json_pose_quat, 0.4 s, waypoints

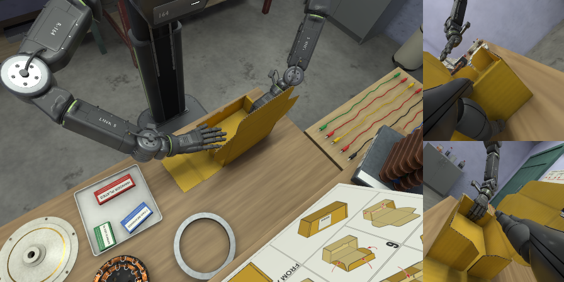R 472 -155 87, 8 41 -91, 24 88 41, 24, tips 46 87 62, 23 120 82, 3 129 86, -15 121 82, -34 103 71. L 451 111 15, 2 -20 -98, -1 98 -20, 5, tips 14 -29 103, 17 -47 104, 4 -48 104, -11 -47 102, -23 -53 91. Base. Camera 762 -368 778, -36 32 -88, 57 82 6
{"right": {"position": [0.472, -0.155, 0.087], "rotation": [0.015, 0.128, 0.969, 0.212], "gripper": 0.024, "thumb": [0.046, 0.087, 0.062], "index": [0.023, 0.120, 0.082], "middle": [0.003, 0.129, 0.086], "ring": [-0.015, 0.121, 0.082], "little": [-0.034, 0.103, 0.071]}, "left": {"position": [0.451, 0.111, 0.015], "rotation": [0.009, -0.006, 0.995, -0.100], "gripper": 0.005, "thumb": [0.014, -0.029, 0.103], "index": [0.017, -0.047, 0.104], "middle": [0.004, -0.048, 0.104], "ring": [-0.011, -0.047, 0.102], "little": [-0.023, -0.053, 0.091]}, "base": [0.000, 0.000, 0.000]}

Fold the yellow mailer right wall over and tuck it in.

{"right": {"position": [0.474, -0.236, 0.124], "rotation": [0.073, 0.020, 0.984, 0.164], "thumb": [0.047, 0.087, 0.062], "index": [0.022, 0.120, 0.082], "middle": [0.004, 0.128, 0.086], "little": [-0.034, 0.103, 0.072]}, "left": {"position": [0.450, 0.111, 0.004], "rotation": [0.004, -0.009, 0.995, -0.102], "gripper": 0.000, "thumb": [0.014, -0.042, 0.099], "index": [0.017, -0.043, 0.102], "middle": [0.004, -0.046, 0.103], "ring": [-0.010, -0.046, 0.101]}, "base": [0.000, 0.000, -0.001]}
